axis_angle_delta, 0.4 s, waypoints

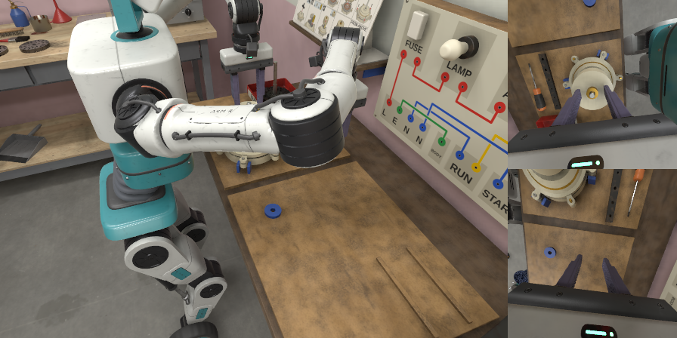R 449 -240 153, 1 0 -100, 100 -4 1, 50. L 324 -9 175, 1 0 -100, -100 2 -1, 56. Base. Camera 68 -761 649, 25 70 -67, 94 -35 -2

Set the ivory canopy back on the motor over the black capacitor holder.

right position: 0.0 0.0 0.0
left position: 0.0 0.7 3.9
base: 0.0 0.0 0.0
